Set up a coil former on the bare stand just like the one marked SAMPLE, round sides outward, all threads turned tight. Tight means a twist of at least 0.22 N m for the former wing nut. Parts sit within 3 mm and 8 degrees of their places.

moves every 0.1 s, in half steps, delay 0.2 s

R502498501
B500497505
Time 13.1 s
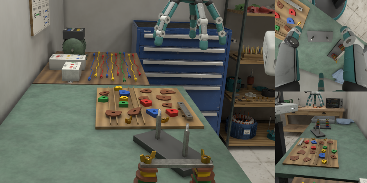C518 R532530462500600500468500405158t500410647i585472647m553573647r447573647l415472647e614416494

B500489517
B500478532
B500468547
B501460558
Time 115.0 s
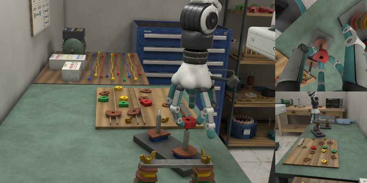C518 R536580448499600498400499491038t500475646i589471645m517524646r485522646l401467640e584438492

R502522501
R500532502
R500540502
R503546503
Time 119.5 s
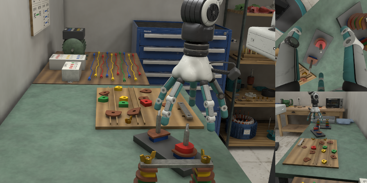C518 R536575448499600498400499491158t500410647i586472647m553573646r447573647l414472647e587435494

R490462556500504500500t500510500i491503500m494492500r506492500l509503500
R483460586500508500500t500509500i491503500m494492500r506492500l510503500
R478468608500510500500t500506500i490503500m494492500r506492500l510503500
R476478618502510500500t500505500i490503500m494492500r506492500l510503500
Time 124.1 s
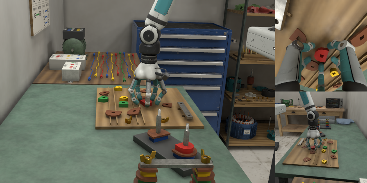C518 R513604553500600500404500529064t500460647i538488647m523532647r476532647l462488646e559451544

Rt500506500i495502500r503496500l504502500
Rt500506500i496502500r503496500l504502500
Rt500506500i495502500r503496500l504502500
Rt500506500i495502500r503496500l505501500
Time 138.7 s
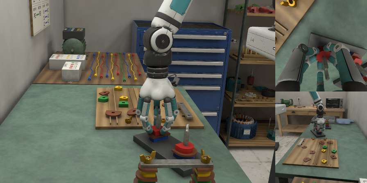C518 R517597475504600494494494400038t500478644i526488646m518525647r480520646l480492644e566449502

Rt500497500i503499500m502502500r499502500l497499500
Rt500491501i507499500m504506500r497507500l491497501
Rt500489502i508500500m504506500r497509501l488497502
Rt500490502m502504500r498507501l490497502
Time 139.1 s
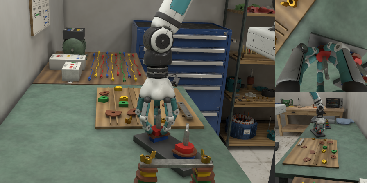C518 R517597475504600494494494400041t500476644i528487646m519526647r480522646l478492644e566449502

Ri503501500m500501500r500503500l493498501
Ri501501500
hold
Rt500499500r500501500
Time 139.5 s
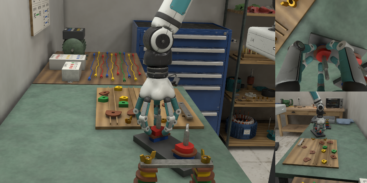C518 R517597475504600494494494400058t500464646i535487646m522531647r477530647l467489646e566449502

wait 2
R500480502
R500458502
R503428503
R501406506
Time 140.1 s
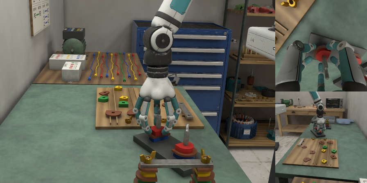C518 R517595475504600494494494400059t500463646i536488646m522531647r478530646l465488646e566448503

R496392517500498498500
R488394536501496494500
R475420567502492489500
R462452595504490489500
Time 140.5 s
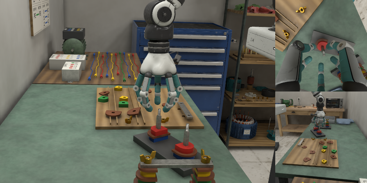C518 R517576477504600493495494400059t500463646i536488646m522531647r478530646l465488646e576437508

R455484609503490487500
R454508613503490487500
R456530611505488487500
R458546604505488487500
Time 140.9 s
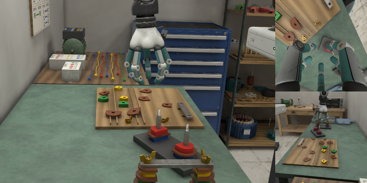C518 R509565495512599495501495400059t500463646i536488646m522531647r478530646l465488646e575435517

R464564593504490489500
R471576579504490491500
R480578556504492493500
R489572533503494495500
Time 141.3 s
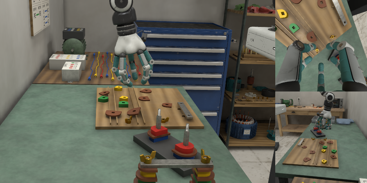C518 R500575518523597499509497400059t500463646i536488646m522531647r478530646l465488646e562446525

R495550515
R499528504
R502510500502500501500
hold
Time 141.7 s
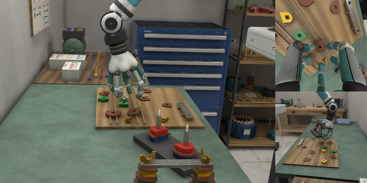C518 R497590526528596502513498401059t500463646i536488646m522531647r478530646l465488646e553458528

R502498501500500500500
hold
R502502501
R507516503500502500500
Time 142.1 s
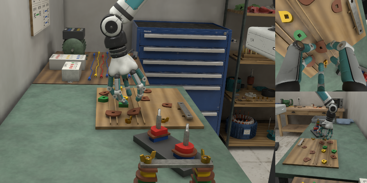C518 R497591526527596503513499401059t500463646i536488646m522531647r478530646l465488646e553459528

R511530504
R513534503
R511530504
R509526504
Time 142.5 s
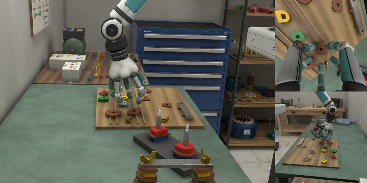C518 R498595526528596503512499401059t500463646i536488646m522531647r478530646l465488646e551461528

R507520503
R506516501
R506510501
R504504501
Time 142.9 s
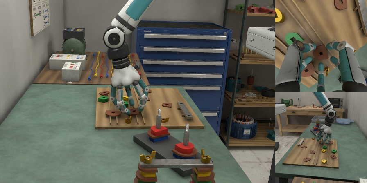C518 R500601527528596503512499401059t500463646i536488646m522531647r478530646l465488646e550464528

Rl499500501
hold
Rt500501500i499501500m499498500r501499500l500500501
Rt500505500i496502500m497496500r503497500l503501501
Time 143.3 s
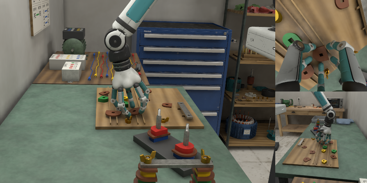C518 R500603527527596503512499401059t500463646i536488646m522531647r478530646l466488646e550465528

Rm497496500
Rt500505500i496501500m497496500r502497500l504502500
Rt500505500i495501500m497496500r502497500l504502500
Rt500505500m497496500r502497500l504502500
Rt500499500i495501500m497496500r500499500l499500500
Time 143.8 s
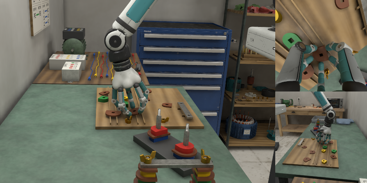C518 R500603527527596503512499401049t500469646i531490646m519526647r481527646l470490646e550465528

Ri498501500m500500499r499501500l499500500
Rt500505498i495502498m496495497r503495498l506502498
Rt500508498i493502497m495493496r505493497l509503497
Ri493502497l509503497
Rm495494497r504495498
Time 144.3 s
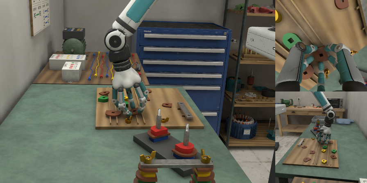C518 R500603527528596503512499401046t500469646i528491647m517524646r481526646l470490647e550465528

Rt500503499i493502497m494494497r504494498l508503497
R502500501t500504498i492502496m493493496r505493497l509503496
R502498501t500505498i491502496m492492496r506492497l510504496
R503494503i489502495m492492495r507491496l511504495
R503492503t500507497m491491494r507491495l513505494
R500492502i488501494m490491494r508490494
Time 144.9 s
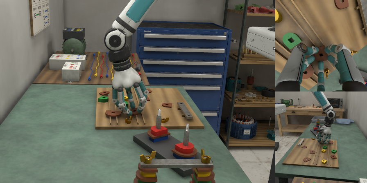C518 R500602527528596503512499401038t500475645i526494645m517521646r483523646l473491646e550465528

R500492500
R502486501
R502480501
R502472501
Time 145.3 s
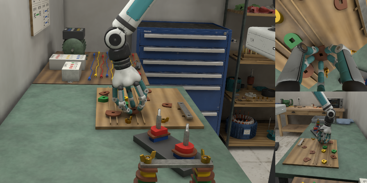C518 R500601527528596503512499401038t500474646i526495645m518519645r483523646l473490646e550464528

R502468501
R502466501
R500466502
R500478502
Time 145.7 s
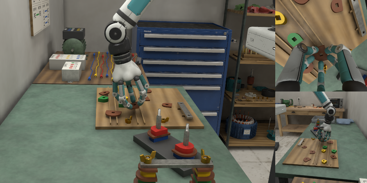C518 R500596527527596503512499401037t500474646i525495644m518518645r483523645l473490646e552460528

hold
hold
hold
R502482500500504502500
R503464495501508504500
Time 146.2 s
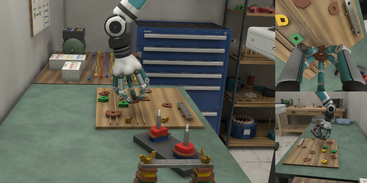C518 R500592527528596503512499401037t500474646i525495644m518518645r483523645l473490646e554457528

R509442484499514506500
R512424471499522506500
R518420453500532510500
R522426435501538512500
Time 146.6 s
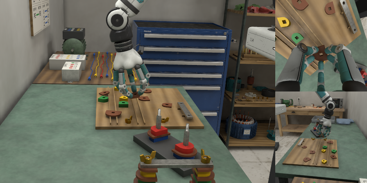C518 R501584525525597501506500400037t500474646i525495644m518518645r483523645l473490646e558451528

R527438420503540514500
R529452411503542514500
R530468407503542514500
R529480405505542513500
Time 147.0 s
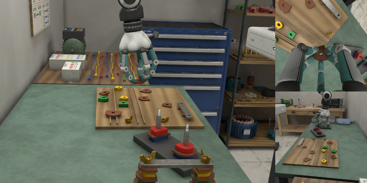C518 R505569511515599497479500402037t500474646i525495644m518518645r483523645l473490646e570438523

R531490403505538511500
R531496404504534509500
R528498418504528507500
R522498433503520505500
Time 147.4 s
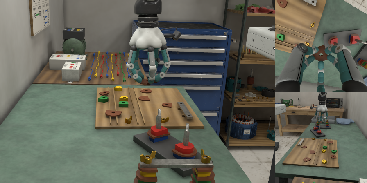C518 R511564489505600498450501413037t500474646i525495644m518518645r483523645l473490646e579432514

R515498458503512503500
R509498477
R504498493
hold
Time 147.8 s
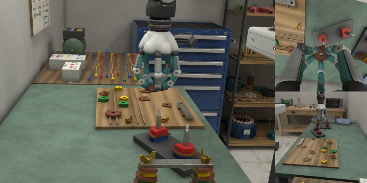C518 R515564474500600501437501422037t500474646i525495644m518518645r483523645l473490646e582432507

R502498501498500500500
hold
R503502503
R510518506
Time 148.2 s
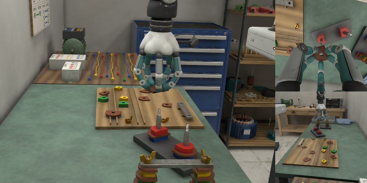C518 R516564473500600501437501423037t500474646i525495644m518518645r483523645l473490646e583432507

R518534506498498500500
R515542505
R509542504
R505536503
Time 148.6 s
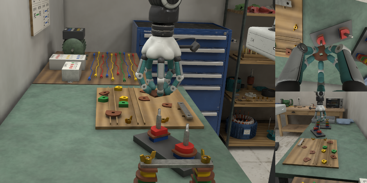C518 R518568473500600500437500422037t500474646i525495644m518518645r483523645l473490646e582433506

R502528501
R502524501
R502520501
R503520503
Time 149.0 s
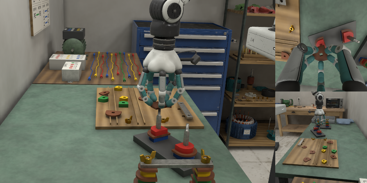C518 R519577474500600500437500422037t500474646i525495644m518518645r483523645l473490646e578437504

R503520503
R500522502
R500524502
R502526501
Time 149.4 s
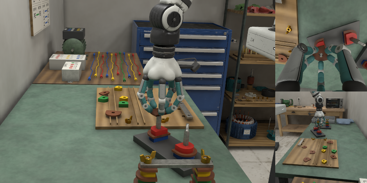C518 R519582474500600500437500422037t500474646i525495644m518518645r483523645l473490646e575439503

R502526501
R502528501
R500528502
R500522502
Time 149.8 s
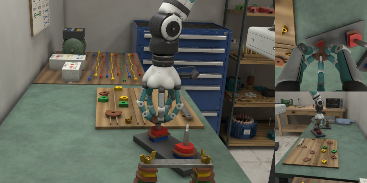C518 R519588474500600500437500422037t500474646i525495644m518518645r483523645l473490646e572443501

R502510501i489500496m490492495
R503502503t500503498i494499498m494497497r505495497l508504496
Rt500494500i504495501m500506500r499502500l498500499
Rt500488501i510493502m504512501r495508501l491498500
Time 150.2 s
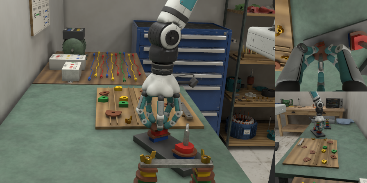C518 R518593474500600500437500422037t500474646i525495644m518518645r483523645l473490646e570446500

Rt500488502i512493502m505513502r494509501l490498501
Rt500493501
Ri504498501m502504501l497499501
Rr500501500
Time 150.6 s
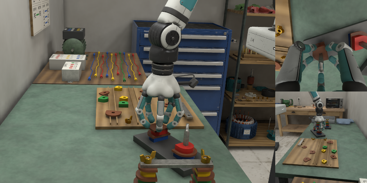C518 R519593474500600500437500422054t500464646i533490646m521528646r479528646l467489646e570446500

hold
hold
R502482501
R502460501
R502428501
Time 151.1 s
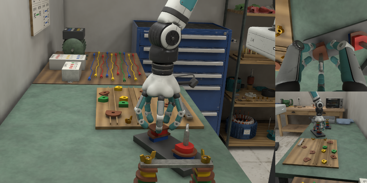C518 R519593474500600500437500422061t500462647i537488647m523531647r477532646l463488647e570446500

R499406504
R485398524
R466406549
R447434572
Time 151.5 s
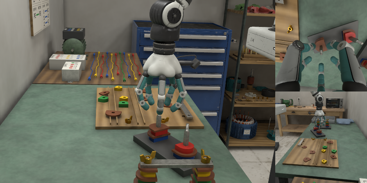C518 R518576474499600500437499422061t500462647i537488647m523531647r477532646l463488647e577438504

R434466589
R428494597
R430514598
R432532596
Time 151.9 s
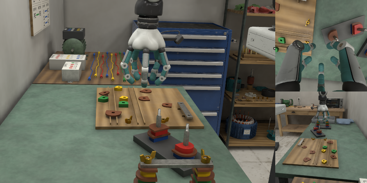C518 R505564491500600500437499422061t500462647i537488647m523531647r477532646l463488647e579433513

R435544591500502502500
R443560581
R450574569
R464578549
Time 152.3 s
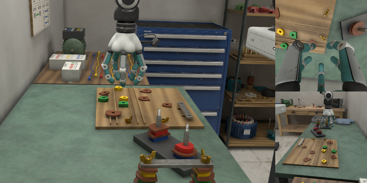C518 R490573511500600499437499423061t500462647i537488647m523531647r477532646l463488647e568441521

R481570531
R493548514
R499526504
R502510501
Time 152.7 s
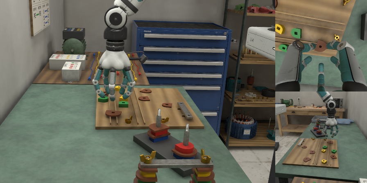C518 R483589521500600499437500423061t500462647i537488647m523531647r477532646l463488647e557453526

R502502501500500500500
hold
hold
R502516500500502500500
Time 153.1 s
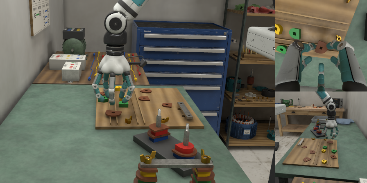C518 R483591521500600500437500423061t500462647i537488647m523531647r477532646l463488647e555455526

R502532500
R502538501
R500534502
R502528501
